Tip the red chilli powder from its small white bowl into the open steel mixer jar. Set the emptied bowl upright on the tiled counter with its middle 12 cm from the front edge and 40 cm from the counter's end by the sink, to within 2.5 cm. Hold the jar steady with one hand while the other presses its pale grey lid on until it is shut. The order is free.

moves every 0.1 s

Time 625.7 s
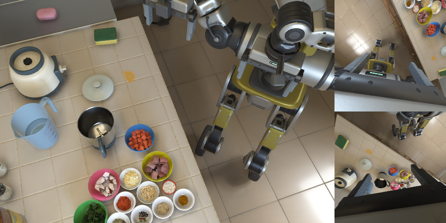C562 R502663397500600500589500455110e507642460 L560668356500600500411500545110e630630346

hold
hold
R500501498499501499500
R501502495497502497500
R502504492495503495500
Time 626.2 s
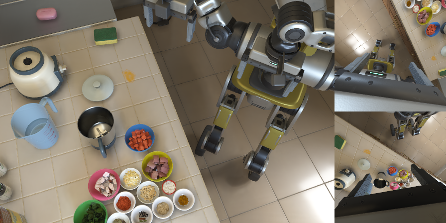C562 R502663395503600497588496453110e507642460 L560668356500600500411500545110e630630346

R502505489492504493500
R503505486490506491500e495507504
R504504482489507488500e494507504
R505503479488509486500e492509504
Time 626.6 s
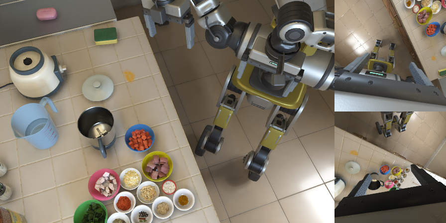C562 R503665389517597482582476447110e505645461 L560668356500600500411500545110e630630346

R505502476486511483500e490512505
R505500474485513480500e489515506
R505496471485514477500e487516505
R504491469485516473500e487518505
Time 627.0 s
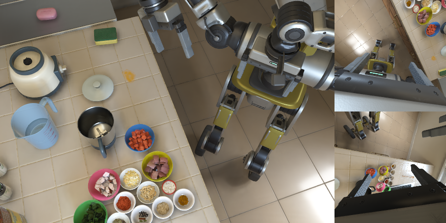C562 R505664377539581457557442442110e500651463 L560668356500600500411500545110e630630346

R502486468485518470500e486520505
R498482468485519466500e486522505
R493478468487519463500e485523504
R486476469488520459500e485525502
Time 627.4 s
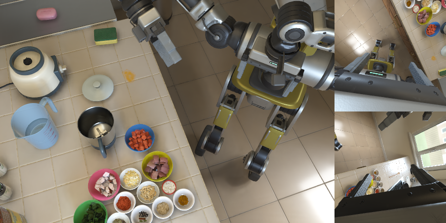C562 R504656363555544430503414448110e494660465 L560668356500600500411500545110e630630346

R478475470490520455500e485526501
R470476472492520452500
R461479473494520449500
R453486474496519446500
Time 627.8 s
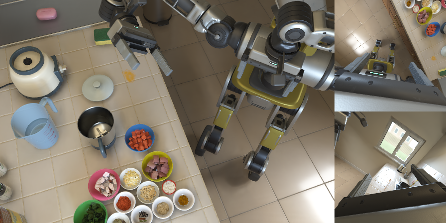C562 R490647351546497411431435467110e487671465 L560668356500600500411500545110e630630346

R445497475498518443500
R440509476501516441500
R440523476503515440500
R442539476504514439500
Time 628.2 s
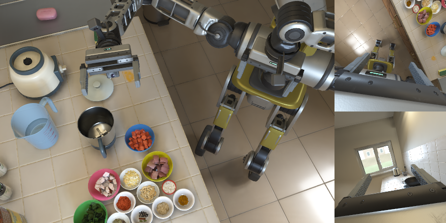C562 R465653341509473404402514487110e482683461 L560668356500600500411500545110e630630346

R447554476506514439500
R456568476509513440500
R469581478511512441500
R483589479513512443500e492527483
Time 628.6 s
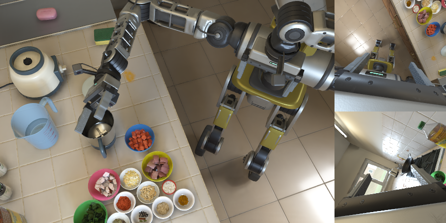C562 R448684332474495404450586509110e477696455 L560668356500600500411500545110e630630346

R496593482515512446500e493524481
R506588486517512453500
R508576488517512463500
R506558487517512472500e495522468
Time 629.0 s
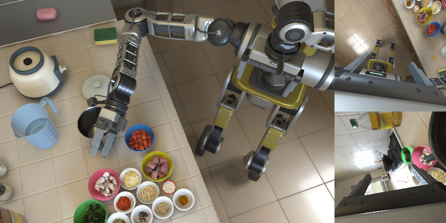C562 R450718325467536413514593533110e475707446 L560668356500600500411500545110e630630346

R507544485516511479500e496518464
R511534484516509483500e497514462
R516529485516508486500e499512461
R520523486516507488500e500507461
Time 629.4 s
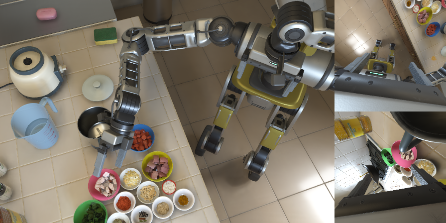C562 R456732318469563429540577550110e473714430 L560668356500600500411500545110e630630346

R522518488515505490500e501502463
R522513490515504492500e502499466
R522509493514504495500e503496468
R521505495513504497500
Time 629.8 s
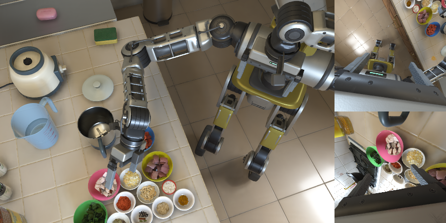C562 R465738314472579446551560561110e474714415 L560668356500600500411500545110e630630346

R519502497512503497500
R517500498510503498500
R514499498509502499500
R512498499508502500500
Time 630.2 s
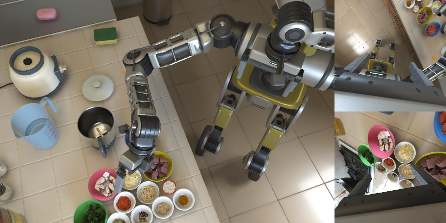C562 R472738313473587459555549568110e476712405 L560668356500600500411500545110e630630346

R510498500506502500500e503492486
R507498500504501500500
R504498500503500500500
hold
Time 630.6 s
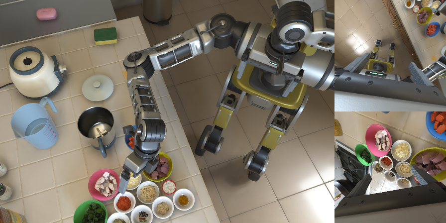C562 R475737313472589465556545570110e477710400 L560668356500600500411500545110e630630346

hold
hold
R499505499500500500460
R498511498500500501460
R497518496500500501460
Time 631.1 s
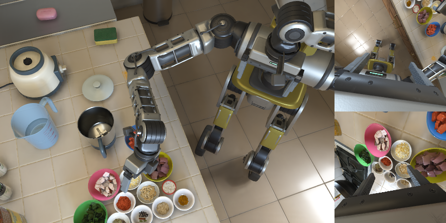C562 R474739313472589465556545570074e477711400 L560668356500600500411500545110e630630346

R496520495500500500460
R496518496500500499460
R497513497499500500475
R499507499
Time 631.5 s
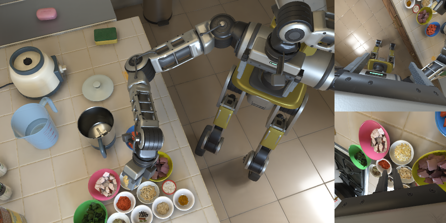C562 R473746311472589465556545570012e478713400 L560668356500600500411500545110e630630346

hold
hold
hold
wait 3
R498506496500499500500
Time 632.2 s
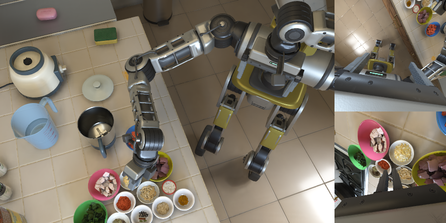C562 R473747311472589464556546569012e478714400 L560668356500600500411500545110e630630346

R497512492500497500500
R497514491
R497513493
R497513495500499500500
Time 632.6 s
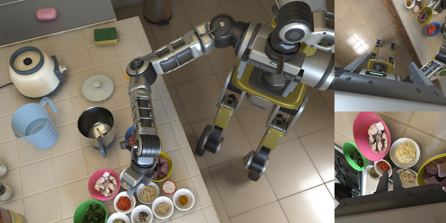C562 R471753308473589464554546571012e479715399 L560668356500600500411500545110e630630346

R496512496
R496511495500500500500
R497511495
R498510496
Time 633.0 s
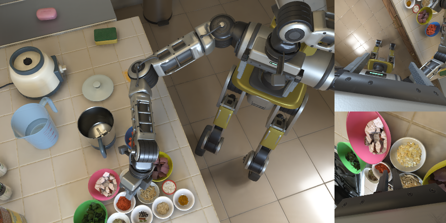C562 R470757306473589464553545571012e480717397 L560668356500600500411500545110e630630346

R498507497
hold
hold
R500500500
hold
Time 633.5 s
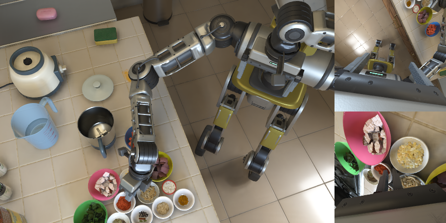C562 R469759305473589464553545571012e481718397 L560668356500600500411500545110e630630346

R500500500500500500497
hold
R500500500500500500497
hold
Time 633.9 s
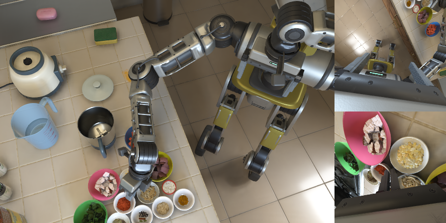C562 R469759305473589464553545571005e481718397 L560668356500600500411500545110e630630346

R500499500
R501496500
R501491499
R502484499500500500509
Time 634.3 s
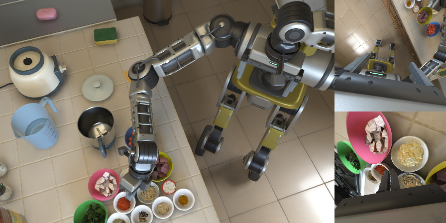C562 R470756305473589464554545571005e481717397 L560668356500600500411500545110e630630346

R503477499
R502467500
R499460504500498500500
R493458514500494500500
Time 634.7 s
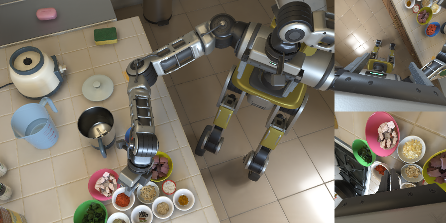C562 R470742306474589463552545572005e480712396 L560668356500600500411500545110e630630346

R488460524500490500500
R484464532500487500500
R482467535500485500500
R480473538500484500500
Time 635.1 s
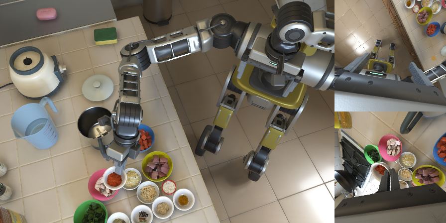C562 R463727320481589458536546581005e474707407 L560668356500600500411500545110e630630346

R479478540500483500500e491489541
R479484542500482500500e493489541
R480488540500482500500
R483492534500485500500
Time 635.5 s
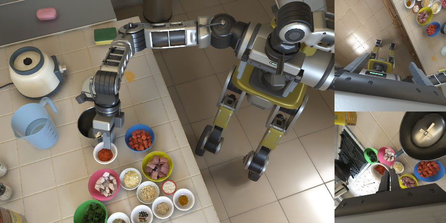C562 R455720337492589455514546588005e472703424 L560668356500600500411500545110e630630346

R486494527500488500500
R491496518500492500500
R495498510500496500500
hold
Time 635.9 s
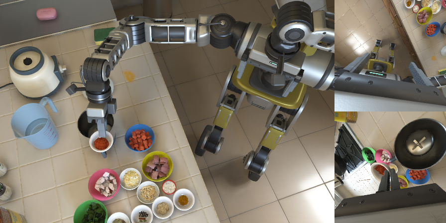C562 R451719344497589454506546589005e472701431 L560668356500600500411500545110e630630346

hold
hold
R500500500500499500500
hold
